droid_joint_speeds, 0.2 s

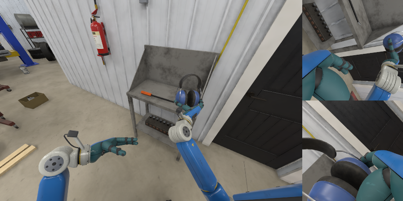R joints 6 12 -20 127 -60 -72 141, 567 -251 1178, 100 0 0, 0 -100 0, 96, tips 15 -23 117, 21 114 116, 4 113 121. L joints -10 10 5 142 79 -87 83, 341 57 1150, -23 -97 12, -72 25 64, 96, tips 15 12 123, 21 -106 124, 4 -106 125. Torso joints 725. Base. Head -5 38. Camera 139 -8 1528, 78 -7 -62, -9 -100 0

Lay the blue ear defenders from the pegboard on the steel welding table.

[0.03, -0.01, 0.00, -0.05, -0.01, 0.00, 0.00, 0.00, 0.000, 0.000, 0.000, 0.000, 0.000, 0.000, 0.000, 0.000, 0.000, 0.03, 0.01, 0.02, -0.05, 0.02, 0.00, -0.01, 0.00, 0.000, 0.000, 0.000, 0.000, 0.000, 0.000, 0.000, 0.000, 0.000, 0.000, 0.024, 0.018, -0.02, 0.00, 0.00]
